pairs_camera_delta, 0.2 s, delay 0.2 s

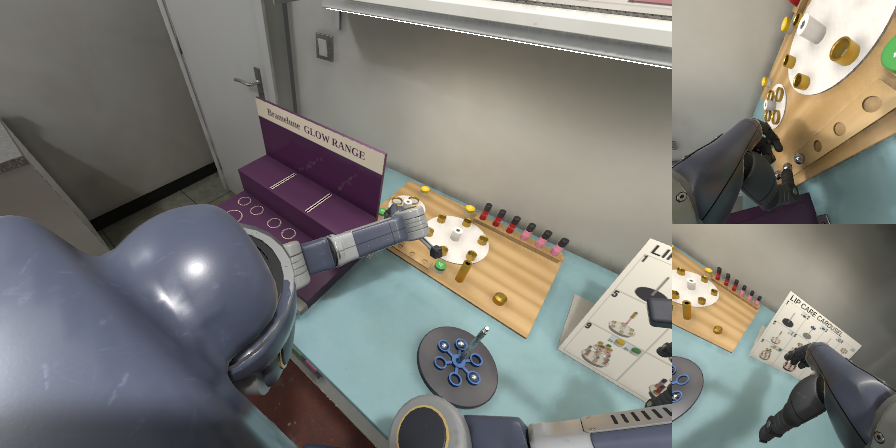R 420 207 371, 0 70 71, 77 -45 44, 96, tips 15 -12 123, 21 106 124, 4 106 125, -13 107 122, -28 104 102. L 158 26 877, -42 40 81, -56 59 -58, 16, tips 17 -25 106, 17 -68 107, 7 -44 74, -10 -40 66, -21 -39 59. Base. Head 51 46. Camera 686, 0 -70 -72

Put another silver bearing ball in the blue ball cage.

R: position x=-1 y=+0 z=+0 rotation rx=+0.1 ry=+0.0 rz=+0.0 | L: position x=+0 y=+2 z=+2 rotation rx=+0.0 ry=+0.0 rz=+0.1 grip=+1 thumb thumb_x=+0 thumb_y=+0 thumb_z=+0 index index_x=+0 index_y=+1 index_z=+0 middle middle_x=+0 middle_y=+0 middle_z=+0 ring ring_x=+0 ring_y=+0 ring_z=+0 little little_x=-1 little_y=-1 little_z=-1 | base forward=+0 left=+0 turn_left=+0.0
